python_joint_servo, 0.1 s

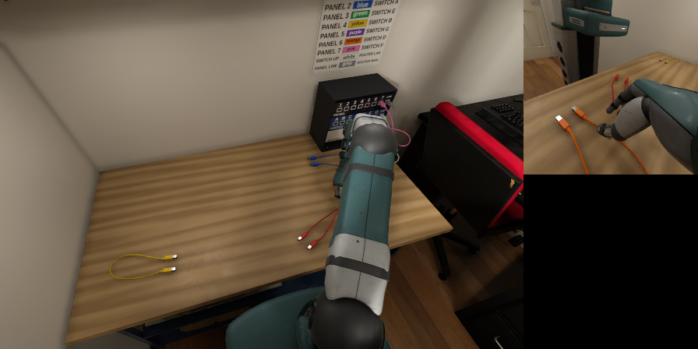R joints 32 64 64 98 -135, 434 -276 847, -47 -21 -86, -40 92 0, 14, tips 15 27 124, 15 68 126, 7 44 74. Torso joints 613. Base. Head -15 49. Camera 16 153 1562, 64 -17 -75, -26 -97 0
arm.servo_j([0.562, 1.122, 1.117, 1.715, -2.363])
arm.gripper.move(0.014)
arm.move_thumb(0.015, 0.027, 0.124)
arm.move_index(0.015, 0.068, 0.126)
arm.move_middle(0.007, 0.044, 0.074)
torso.move(0.613)
base.move(0.000, 0.000, 0.000)
head.move(-0.259, 0.850)

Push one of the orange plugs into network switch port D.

arm.servo_j([0.582, 1.108, 1.158, 1.689, -2.365])
arm.move_middle(0.007, 0.044, 0.075)
